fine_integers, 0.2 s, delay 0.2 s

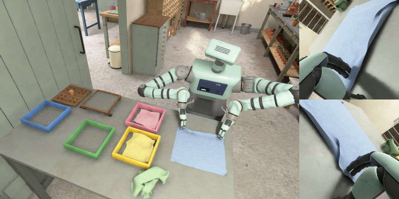R 440 -139 15, 0 0 -100, 96 27 0, 58, tips 13 4 104, 18 75 105, 4 74 105. L 437 111 15, 1 0 -100, -96 28 -1, 46, tips 13 -10 104, 18 -69 105, 4 -69 105. Base. Camera 1267 -119 858, -74 -22 -63, -32 95 4
44020,-13866,1468,-18910,-25057,-66,5780,1284,392,10428,1759,7454,10507,381,7410,10503,43676,11143,1474,-18829,25064,-114,4580,1275,-1020,10439,1764,-6870,10534,372,-6850,10549,0,0,0

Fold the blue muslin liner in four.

44051,-13685,1484,-18943,-25059,7,5741,1272,451,10438,1756,7463,10506,384,7413,10488,43709,11343,1425,-18855,25072,-36,4622,1280,-981,10460,1730,-6901,10498,377,-6852,10554,-1,12,0
